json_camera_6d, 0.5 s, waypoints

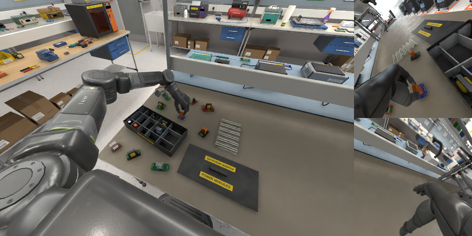R 542 78 254, 1 64 77, 79 -48 39, 96, tips 15 -12 123, 21 106 124, 4 106 125, -13 107 122, -28 104 102. L 29 -32 712, 3 66 75, -87 -36 34, 8, tips 15 -29 124, 16 -59 125, 6 -44 73, -10 -40 65, -22 -40 59. Base. Head 23 49. Camera 1421, -1 -64 -76
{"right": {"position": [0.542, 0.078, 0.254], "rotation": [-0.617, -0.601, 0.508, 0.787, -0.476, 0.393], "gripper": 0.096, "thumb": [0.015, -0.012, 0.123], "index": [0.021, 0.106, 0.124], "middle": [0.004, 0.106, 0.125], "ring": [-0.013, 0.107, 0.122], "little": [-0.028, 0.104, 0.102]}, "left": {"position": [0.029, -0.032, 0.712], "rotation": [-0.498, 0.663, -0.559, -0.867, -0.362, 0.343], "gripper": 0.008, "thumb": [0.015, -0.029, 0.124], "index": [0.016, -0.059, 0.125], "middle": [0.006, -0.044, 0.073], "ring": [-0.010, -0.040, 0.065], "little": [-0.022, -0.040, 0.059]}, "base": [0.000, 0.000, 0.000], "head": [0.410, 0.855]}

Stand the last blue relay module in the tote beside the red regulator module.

{"right": {"position": [0.542, 0.078, 0.254], "rotation": [-0.617, -0.601, 0.508, 0.787, -0.477, 0.392], "gripper": 0.096, "thumb": [0.015, -0.012, 0.123], "index": [0.021, 0.106, 0.124], "middle": [0.004, 0.106, 0.125], "ring": [-0.013, 0.107, 0.122], "little": [-0.028, 0.104, 0.102]}, "left": {"position": [0.007, -0.074, 0.663], "rotation": [-0.505, 0.660, -0.556, -0.863, -0.368, 0.347], "gripper": 0.000, "thumb": [0.017, -0.045, 0.120], "index": [0.018, -0.045, 0.120], "middle": [0.006, -0.044, 0.067], "ring": [-0.010, -0.040, 0.059], "little": [-0.021, -0.040, 0.055]}, "base": [0.000, 0.000, 0.000], "head": [0.409, 0.854]}
